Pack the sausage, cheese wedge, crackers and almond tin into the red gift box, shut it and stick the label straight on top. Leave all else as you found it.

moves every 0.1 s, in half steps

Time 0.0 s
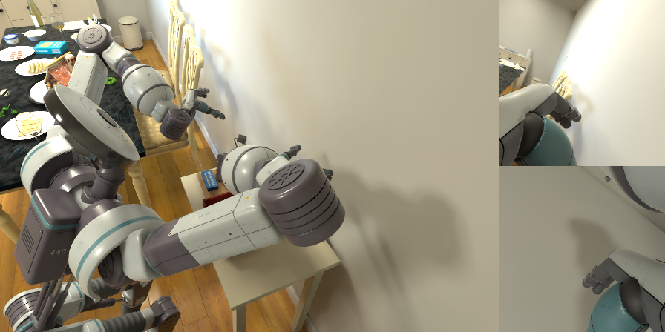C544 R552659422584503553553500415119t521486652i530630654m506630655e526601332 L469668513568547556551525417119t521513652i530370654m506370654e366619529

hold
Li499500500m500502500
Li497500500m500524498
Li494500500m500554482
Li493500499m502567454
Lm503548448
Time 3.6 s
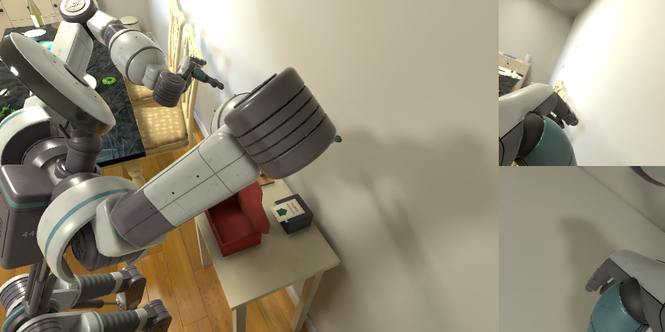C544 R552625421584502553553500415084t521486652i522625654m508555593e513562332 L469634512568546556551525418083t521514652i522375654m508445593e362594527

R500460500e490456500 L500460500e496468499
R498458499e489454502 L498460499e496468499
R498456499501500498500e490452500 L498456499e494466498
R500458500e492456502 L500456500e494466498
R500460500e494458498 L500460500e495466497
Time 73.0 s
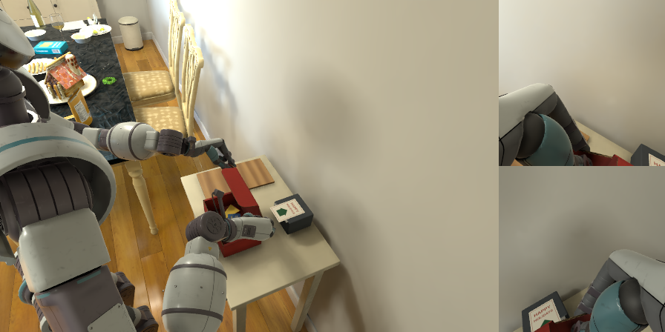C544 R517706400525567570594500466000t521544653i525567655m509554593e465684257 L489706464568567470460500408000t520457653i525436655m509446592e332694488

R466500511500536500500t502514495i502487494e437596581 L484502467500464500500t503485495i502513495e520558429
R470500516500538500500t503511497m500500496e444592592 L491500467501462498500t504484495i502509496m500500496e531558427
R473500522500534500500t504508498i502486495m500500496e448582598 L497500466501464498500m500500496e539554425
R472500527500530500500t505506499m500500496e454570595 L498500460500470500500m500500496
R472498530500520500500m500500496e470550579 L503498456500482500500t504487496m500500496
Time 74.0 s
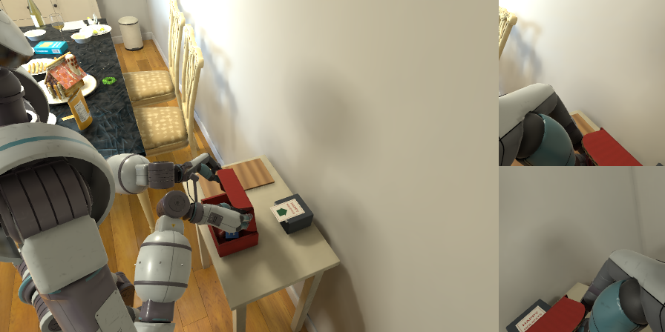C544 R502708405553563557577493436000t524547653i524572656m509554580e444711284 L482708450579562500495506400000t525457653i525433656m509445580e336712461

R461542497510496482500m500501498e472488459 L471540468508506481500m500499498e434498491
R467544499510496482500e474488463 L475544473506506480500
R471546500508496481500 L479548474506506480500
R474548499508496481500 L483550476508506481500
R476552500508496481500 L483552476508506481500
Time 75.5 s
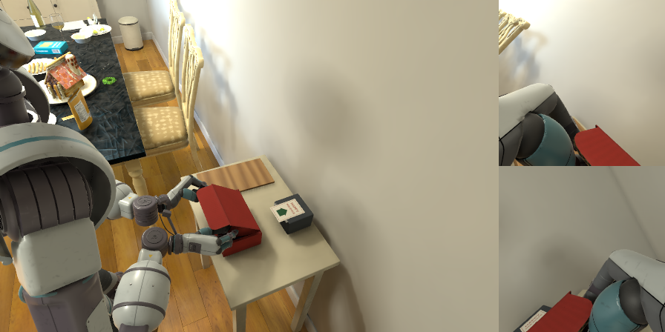C544 R492723401567538564573481435000t526549652i524573656m509555578e433706271 L472724446592538505497519402000t526457653i525434655m509444579e313711453

R513468502491498516500t497506498i502485495 L511466505493504517500t498489497i502511497
R508480503t499502500i501495499 L509480501t499497499i500503499
R502492504498498503500t500499500i500501500 L504494498t501501500i500499500
Rt500499500i500501500 Lt500502500i500499500
Rt500498500i500501500 Li500499500
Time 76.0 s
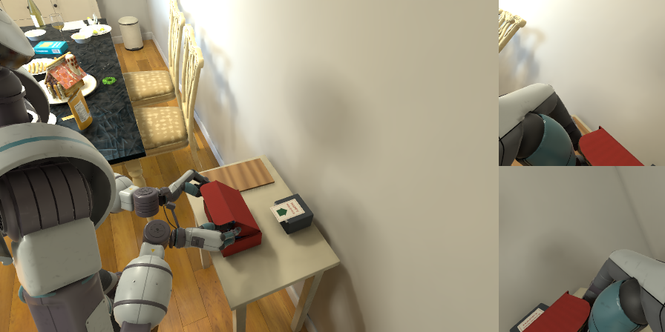C544 R494720401564544563575483436000t526548652i523575657m509555578e434706271 L473720446590543503495517401000t527459653i525433656m509444579e315710455

Rt500498500 Lt499501500i499498501
Rt500496500i500501499 Lt499503500i499496501
Rt499492500i500505498m500499503 Lt498507500i498488501m500501504
Rt497490501i499507497m500500505 Lt497509500i499487498m500500507
Rt497492501i500504497m500497507 Lt497507500i498482498m500500507
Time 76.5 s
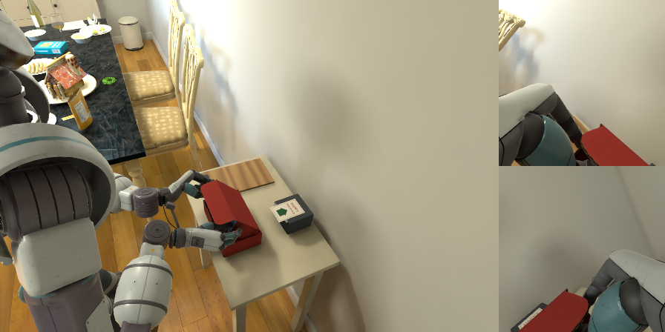C544 R493720401564544563575483436009t524539652i523582654m509555582e434706271 L473720446590543502495517402013t524467653i523421656m509445584e314710455

Rt497496501i500501498m500500508 Lt497503500i499490496m500501509
Ri500498501 Lt498500500i500500499
Ri500497501m500501505 Lt499498500i501506500
Ri500497501 Li500506502m500499503
Rm500500503 Lt499497500i500504501
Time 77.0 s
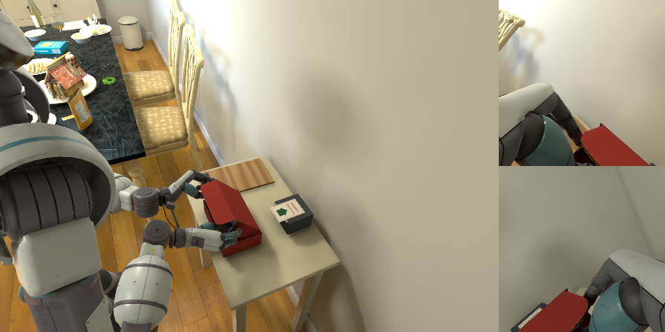C544 R493720401564544563575483436011t522536653i523581655m509554590e434706271 L473720446590543502495517402014t522467653i523418655m509446591e314710455

Rm500500503 Lt499497500
Ri500498500
hold
Lt500499500
Ri500498500
hold
R497502498 L496500499
R482500488e499492487 L477498494
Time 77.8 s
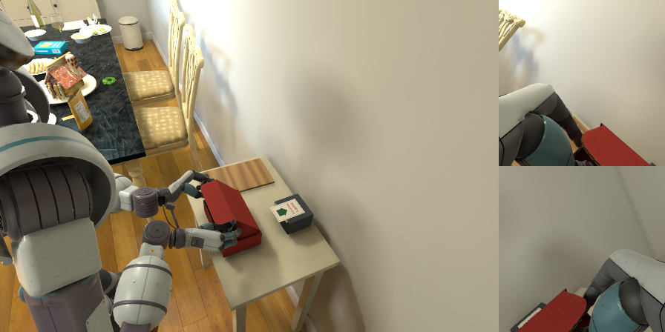C544 R493720400564544563575483436011t522536653i523580655m509554593e434706271 L472720446590543502495517402011t521464653i523420655m509445593e314710455

R465496476 L456496489
R458492462i500498499 L438492494e447476514
R461490447i500500499 L431488506502500501500t500501500i500499500
R477484428i500501500 L434482518505504506500t500505500i499496500
R498480411e522430415 L445476523510510510500t500508500i499492500
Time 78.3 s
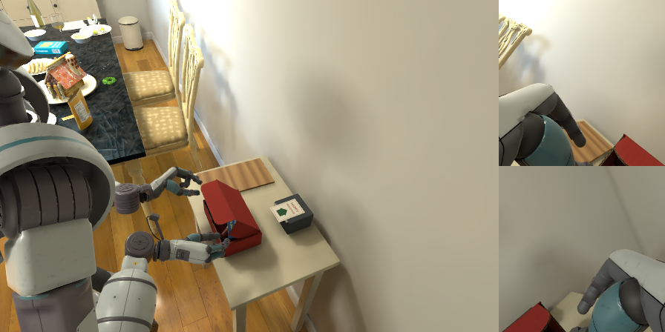C544 R484717386563544563575483436010t522536653i523579655m509554593e431698259 L455717447589546502492519402014t521466653i523418655m509445593e300703459

R520480404e543414413 L466474511516514516500t500510500i499490500
R536482406e549406417 L486472493521516519500
R542482407e553400422 L498468482522518520500
R541484409e556396432 L503470475523520523500
R533482423e551406447 L509464470523520523500
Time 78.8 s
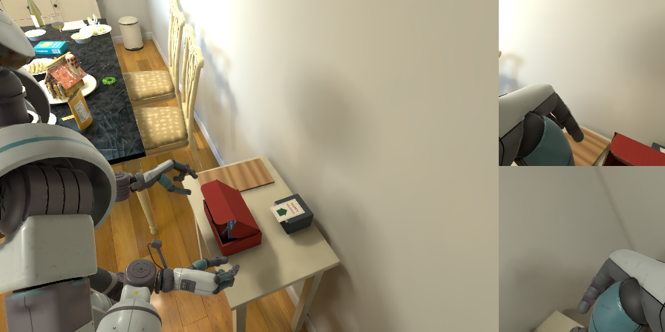C544 R493712361563544564576483437010t522536653i523580655m509554593e445671237 L452709443579562499471535411027t521475653i522409655m509445593e298695471

R528488442e541426465 L514462469523518523500
R517494468 L521462466523520523500
L527460465524520521500e565508525
L530458463522520520500e578512524
L536460462521520522500e591516519
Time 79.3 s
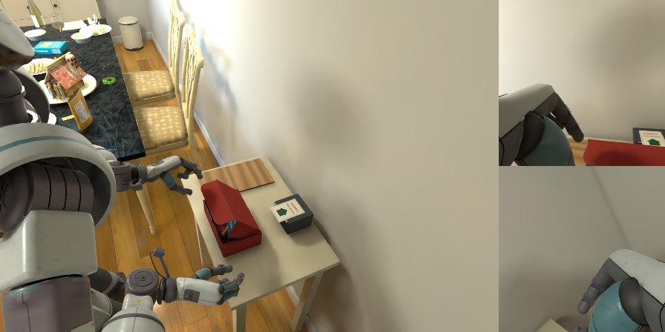C544 R495711356563544564575483437010t522536653i523580655m509554593e450661232 L458699434565576501449545427027t521475653i522409655m509445593e313698477

L540464462523520523500e602516514
L545462463523520523500e610512513
L547468467523518523500e614508510
L549472468521518522500e615502509
L549478471521520522500e612496509
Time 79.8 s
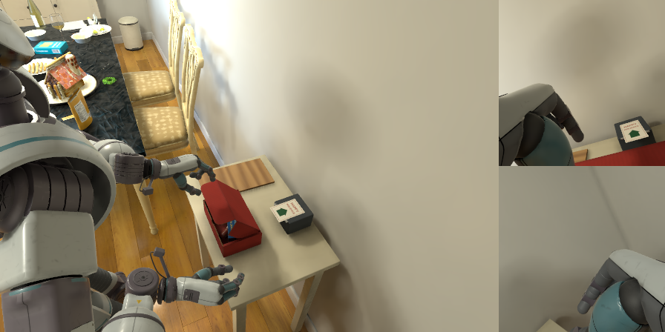C544 R496710356564544563575483436010t522536653i523580655m509554593e450662232 L470691425549587509428546448027t521475653i522409655m509445593e343701480

L549486471521520522500e608490506
L550496473521516519500e595488502
L546500478516512516500e579488498
L528504488509508508500
R498500499
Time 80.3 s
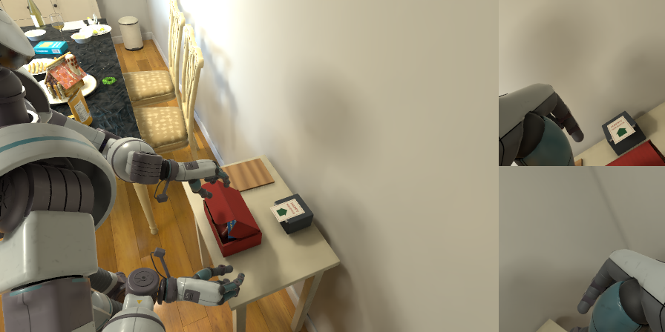C544 R496711355564544563575483436010t522536653i523580655m509554593e450661232 L480691420538591518417542464027t521475653i522409655m509445593e365698480

hold
hold
L500500500
hold
R503502499 L503502499
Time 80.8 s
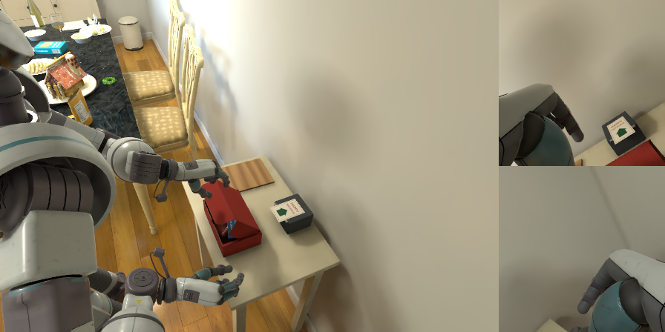C544 R496711355564544563575483436010t522536653i523580655m509554593e450661232 L480690420538591517417542464027t521475653i522409655m509445593e365698481

hold
hold
hold
L499524502498500503500i500501500
L498548503497500505500
L498554503498500506500e476506500
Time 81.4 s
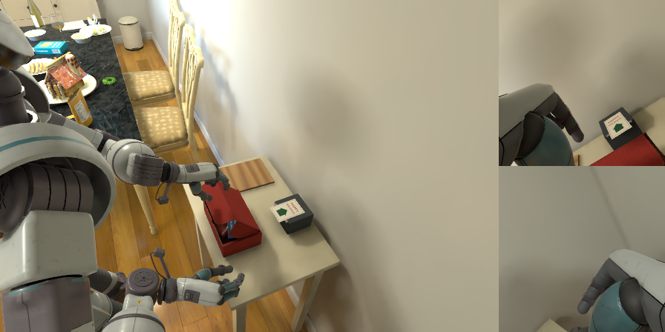C544 R496711355564544563575483436010t522536653i523580655m509554593e450661232 L480694420537592516416540463027t521475653i522409655m509445593e362699480

L498546503498500506500e483502503
L501540503
R501500498 L503536502498500503500
L508534503497500505500t501500500
L511532505497500505500
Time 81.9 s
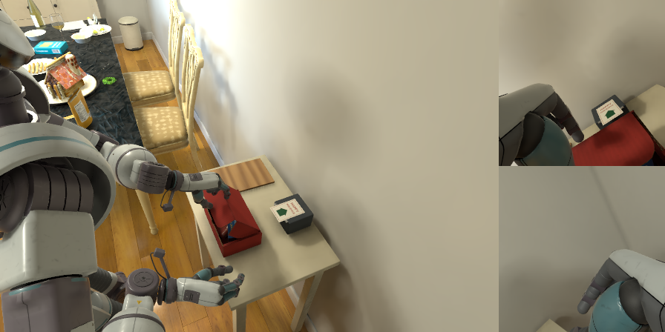C544 R496711355564544563575483436010t522536653i523580655m509554593e451661232 L480707421532594514414535462027t521475653i522410655m509445593e359700479

L514532507498500503500t501499500
L518530510499502502500e504496505
L520528509i500500499e505494506
L522522510500500500500
L514514507i500501499
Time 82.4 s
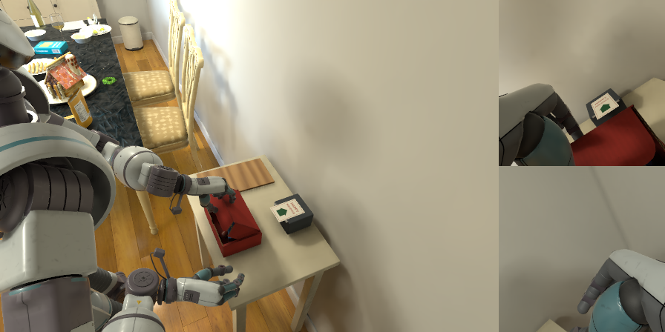C544 R496711355564544563575483436010t522536653i523580655m509554593e450661232 L485714423530594513414533462028t522475653i522410654m509445593e359700480

Lt500498500
L502502501500500500500
Lt500497499i500501500
Lt500494499i500504500m500501497
L500502500501500498500m500501496
L491512496506500487500i500504500
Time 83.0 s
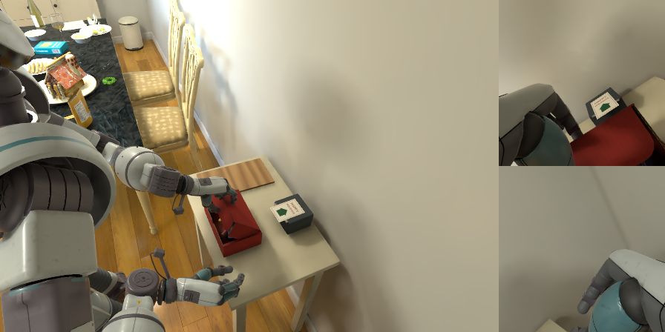C544 R496711355564544563575483436010t522536653i523580655m509554593e450661232 L485715423530594513413533462025t522474653i522411654m509446592e359700480

L480526491511500474500t500494499i501505499m500500496
L474536489513500467500
L476538489514500469500m500500497e433514485
L478534490509502480500t500496500
L482528490502502494500
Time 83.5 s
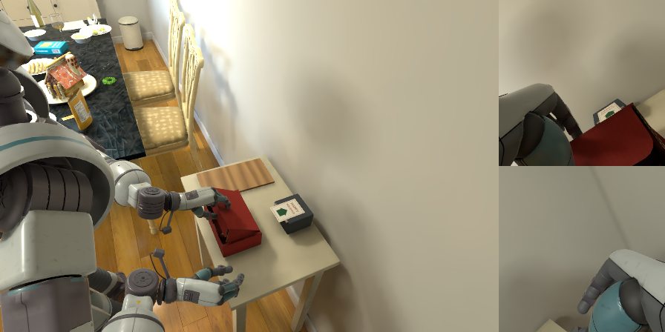C544 R496711355564544563575483436010t522536653i523580655m509554593e450661232 L481722421551583522424556467023t522471653i522410654m509446586e344703476

L487520494494500513500
L489512495490500525500
L493504495492500519500i500506499
hold
Li501507499
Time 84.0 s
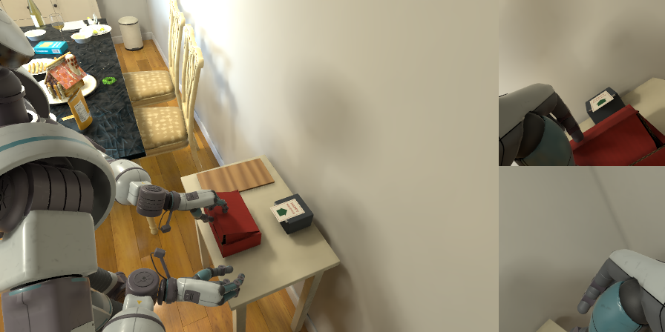C544 R496711355564544563575483436010t522536653i523580655m509554593e450661232 L478725420541589518418545464021t522470653i522410654m509446586e345703476

hold
L498502499i500505500
L494506498496502509500t500499500i500501500
L488512497493502517500t500501500i500499500e512494511
L488518497494500515500
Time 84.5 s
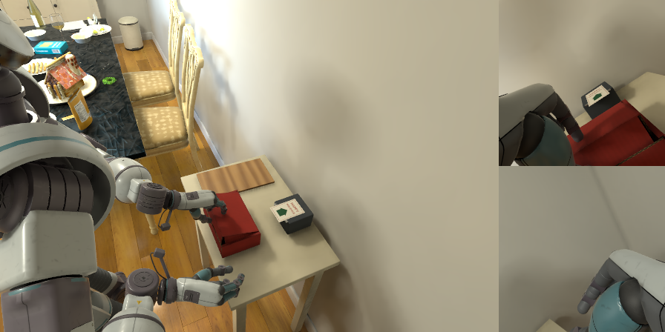C544 R496711355564544563575483436010t522536653i523580655m509554593e450661232 L476727419535593515415538464022t522470653i522408655m509446586e346703477

L491524499498500511500t500502500i500500499
L496526499t500502500i500501500
L496526499499500502500t500504500i500499500
L497526501499500502500t500508500i500495500m500500502
L499524502t500508500i500494500m500500504
